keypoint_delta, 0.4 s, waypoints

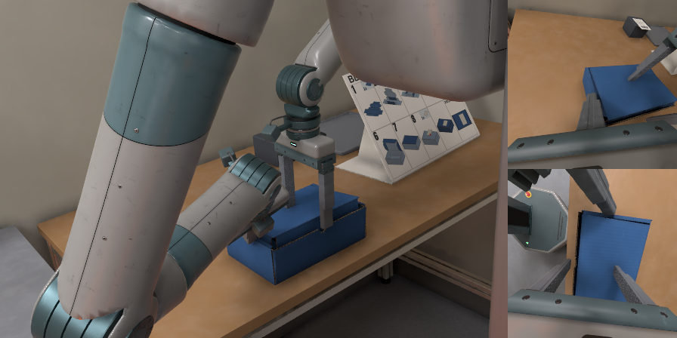R 53 522 1014, -2 100 3, -57 -3 82, 103. L -64 529 949, -10 72 68, 84 -31 45, 0. Base. Camera 1402, -4 38 92, 99 10 0

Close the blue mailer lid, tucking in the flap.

R499510500508496490502504497 L501504500499503498499503498 B500500500
